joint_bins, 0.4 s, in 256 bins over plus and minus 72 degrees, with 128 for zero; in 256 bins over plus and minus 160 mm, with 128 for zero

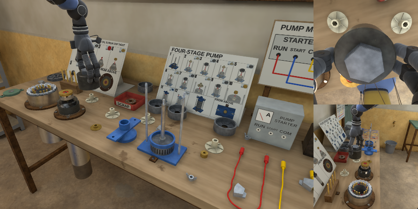R joints 138 -3 -133 89 -45 48 -83, 775 137 176, 0 -1 -100, -6 -100 1, 87, tips 0 -58 177, 15 52 178, -15 52 178. Torso joints 479. Camera 407 -684 486, 62 63 -48, 72 -69 2

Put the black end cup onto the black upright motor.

139 123 125 142 149 127 72 122 128 128 128 128 128 128 128 128 128 128
